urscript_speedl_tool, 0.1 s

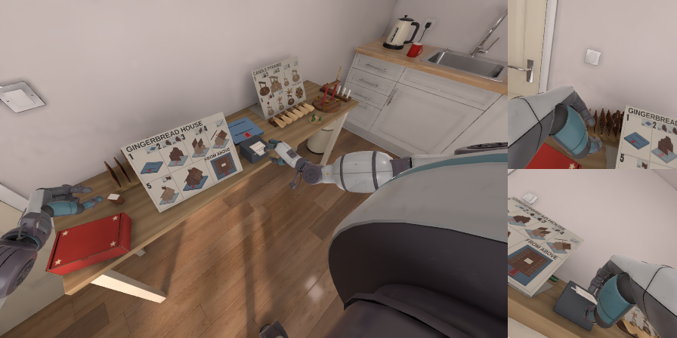R 78 641 653, -49 65 58, -41 -76 50, 28, tips 22 34 153, 29 82 154, 6 83 154. L -497 479 310, 29 64 71, 84 19 -51, 14, tips 21 -34 153, 23 -82 155, 9 -55 93. Base. Camera 1507, 0 76 66, 100 0 0

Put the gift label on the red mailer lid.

speedl(in_tool([-0.004, 0.048, 0.070, 0.00, 0.00, 0.00]), a=5) # right
rq_move(194) # right
set_thumb([0.000, 0.000, 0.000]) # right
set_index([0.000, 0.000, 0.000]) # right
set_middle([0.000, 0.000, 0.000]) # right
speedl(in_tool([0.000, 0.000, 0.000, 0.00, 0.00, 0.00]), a=5) # left
rq_move(226) # left
set_thumb([0.000, 0.000, 0.000]) # left
set_index([0.000, 0.000, 0.000]) # left
set_middle([0.000, 0.000, 0.000]) # left
set_base([0.000, 0.000, 0.00])
